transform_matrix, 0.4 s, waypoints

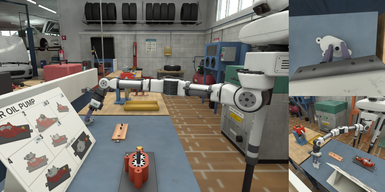R 1005 -202 28, 47 15 -87, 30 -96 -1, 25. Base. Camera 605 741 383, 8 -97 -23, -100 -8 0
matrix: 0.830 0.296 0.472 1.005 0.254 -0.955 0.152 -0.202 0.496 -0.006 -0.868 0.028; gripper: 0.025
base: 0.000 0.000 0.000

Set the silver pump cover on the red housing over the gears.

matrix: 0.622 0.697 0.358 0.970 0.599 -0.717 0.357 -0.194 0.505 -0.007 -0.863 0.092; gripper: 0.017
